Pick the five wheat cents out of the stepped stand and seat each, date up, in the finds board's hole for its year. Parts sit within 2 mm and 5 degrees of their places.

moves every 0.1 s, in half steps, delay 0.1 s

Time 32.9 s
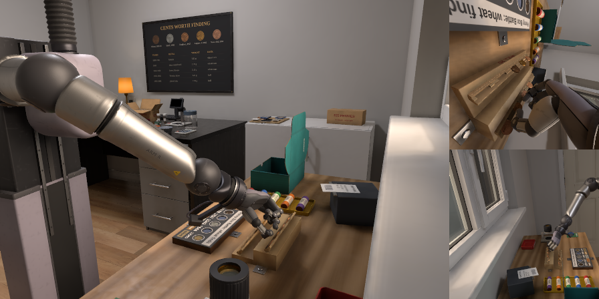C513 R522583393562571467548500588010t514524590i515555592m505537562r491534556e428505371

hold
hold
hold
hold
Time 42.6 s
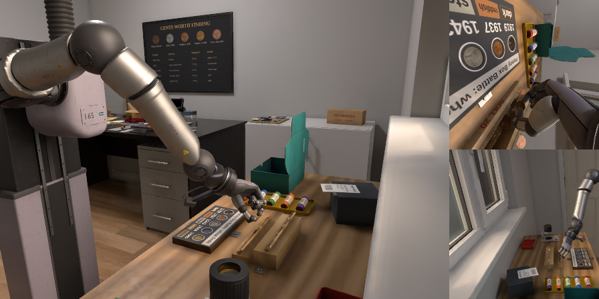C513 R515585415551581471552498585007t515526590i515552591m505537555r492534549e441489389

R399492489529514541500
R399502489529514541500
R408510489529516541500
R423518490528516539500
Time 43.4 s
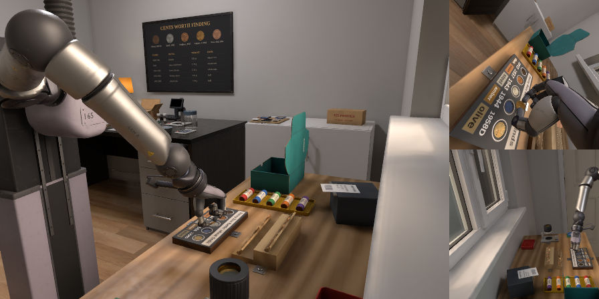C513 R487588412506600496567499575007t515526590i515552591m505537555r492535549e426491371

hold
hold
hold
hold
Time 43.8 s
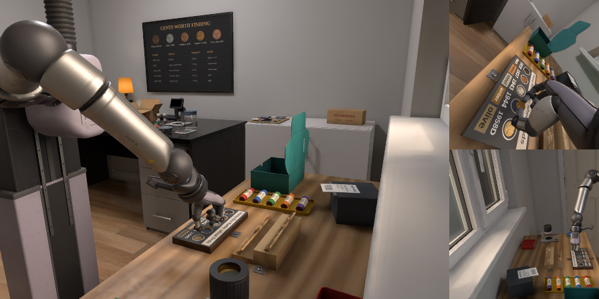C513 R486589412500600500568500573007t515526590i515552591m505537555r492535549e425493370

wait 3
R499504503499502498500
R499508503
R499510503
R499508503
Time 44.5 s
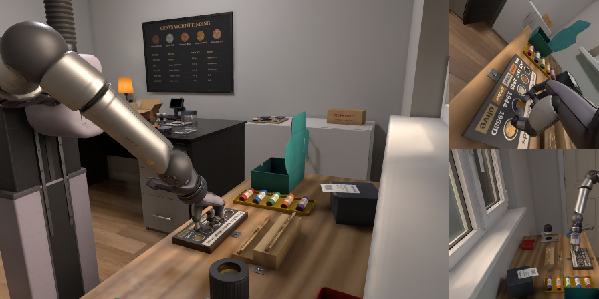C513 R486590412500600500569500573007t515526590i515552591m505537555r492535549e425493370

R497504505
R496500506
hold
R497498505
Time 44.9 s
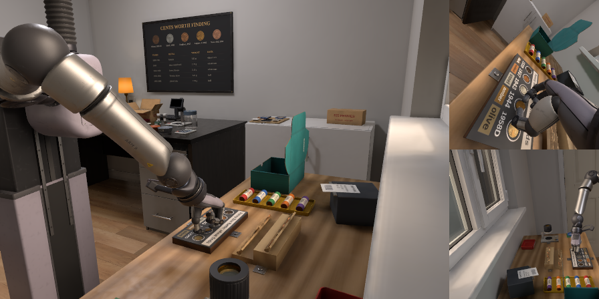C513 R485591413501600500569500573007t515526590i515552591m505537555r492535549e426494370

hold
hold
hold
hold
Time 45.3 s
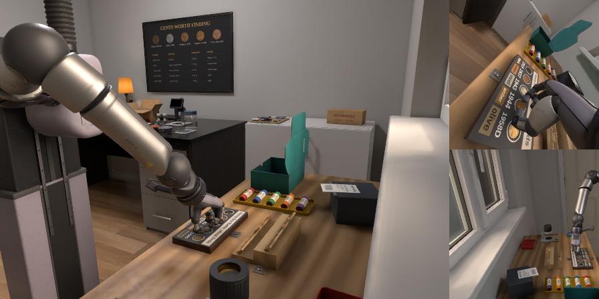C513 R485591413501600500569500573007t514525590i515552591m505537555r492535549e426494370

hold
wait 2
Rt501502499i500498499
Rt501500500i500499500
Rt500498500i500502500
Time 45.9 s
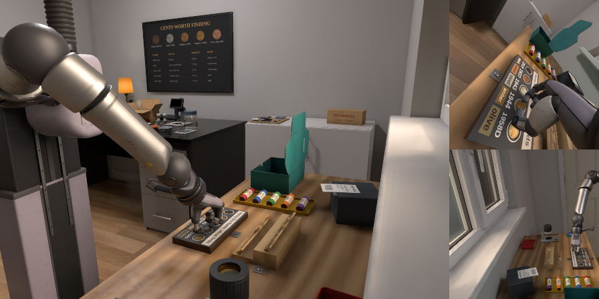C513 R485591413501600500569500573007t514525590i515552591m505537555r492535549e426494370

Rt500497501i500503500
R499498503t499494501i499507500m500500501r500500501
Rt498488500i498514500m500499504r500499504
Rt498485504i498519505m500500505r500499505
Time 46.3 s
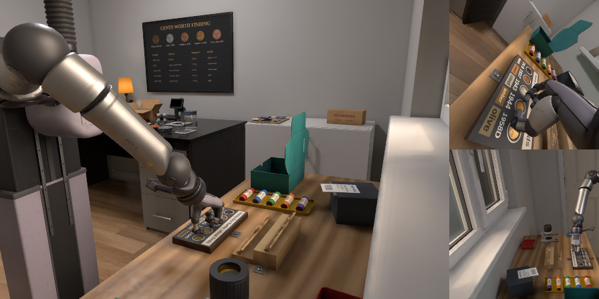C513 R485591413501600500569500573014t514521591i514557592m505537555r492535549e426494370

Rt499486504m500500505r500499504
Ri499510504m500500504r500500503
Rt500493502i500507502
R500504500t500494502i500505502
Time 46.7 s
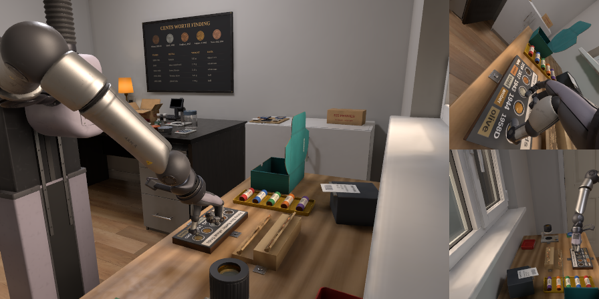C513 R485590413501600500569499573034t512507595i513572596m505537561r492534554e426493370

R498500501
R498494501t500495502i499503501
R498486501501502502500
R497470499500504500500
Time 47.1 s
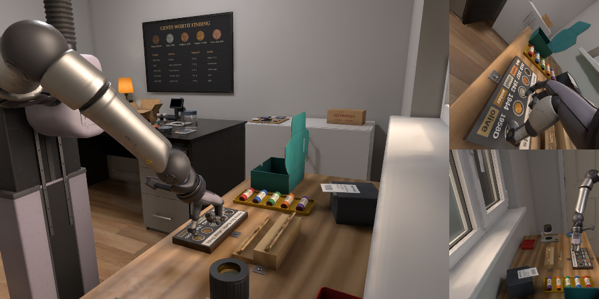C513 R485590413501600500569500573042t512502597i512577598m505536562r492534555e425492371

R494450494500506500500t500501499i500498499
R488430483500506500500t500503499
R479414469500506500500t500503499
R471408457500506500500i500499500
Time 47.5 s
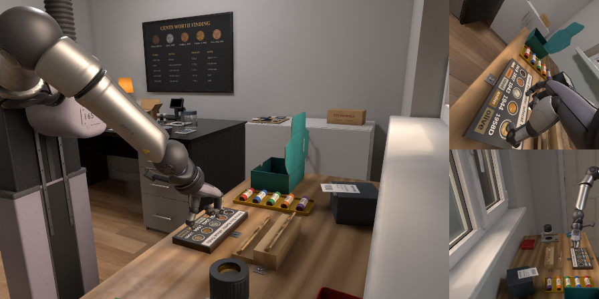C513 R484582411501600500571500571040t513503596i512575597m505536562r492534555e421484370

R466414448500506500500
R466426448501506502500
R469442451501506502500
R475458462501506502500
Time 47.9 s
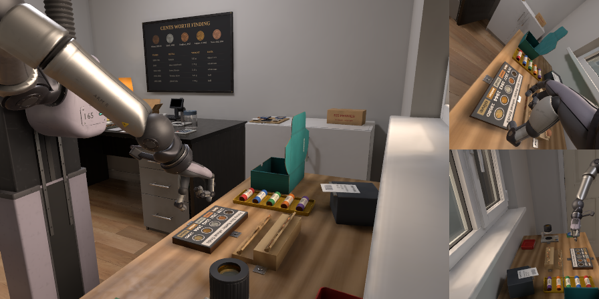C513 R480570404501600500573500568039t513504596i512574597m505536562r492534555e412477367

R483472474
R489484485
hold
hold
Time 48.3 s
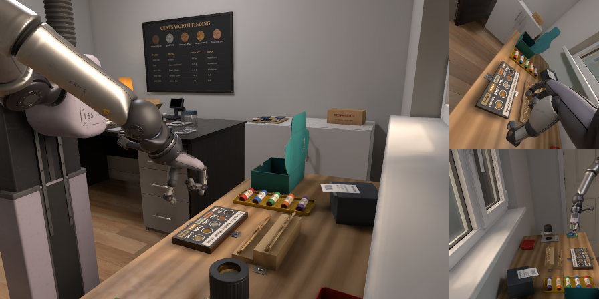C513 R476564398500600500575500567039t513504596i512574597m505536562r492534555e405475365

hold
R501498502
hold
hold
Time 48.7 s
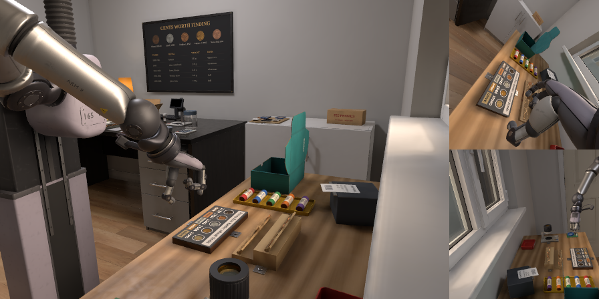C513 R476564398500600500575500567039t513504596i512574597m505536562r492534555e404475365

hold
R501498502
hold
hold
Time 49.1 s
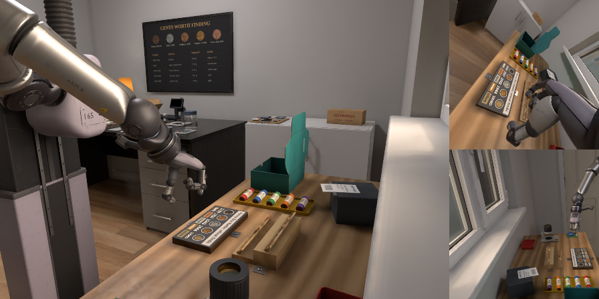C513 R476564398500600500575500567039t513504596i512574597m505536562r492534555e404475365

done
